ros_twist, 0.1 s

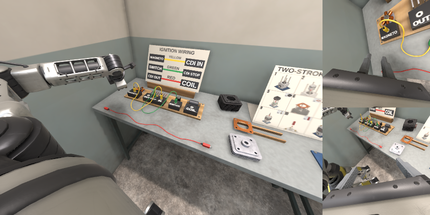R 265 -235 311, 34 69 -64, 88 -48 -5, 110. L 427 551 156, 38 58 -72, -25 -68 -68, 30. Base. Head 35 40. Camera 110 48 446, 63 44 -64, 57 -82 0

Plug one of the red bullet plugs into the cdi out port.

right_twist: {linear: {x: 0.000, y: 0.000, z: 0.000}, angular: {x: 0.00, y: 0.00, z: 0.00}}
right_gripper: {position: 0.110}
left_twist: {linear: {x: -0.098, y: 0.034, z: -0.038}, angular: {x: 0.59, y: 1.22, z: -0.51}}
left_gripper: {position: 0.030}
cmd_vel: {linear: {x: 0.000, y: 0.000}, angular: {z: 0.00}}
head: {pan: 0.00, tilt: 0.00}
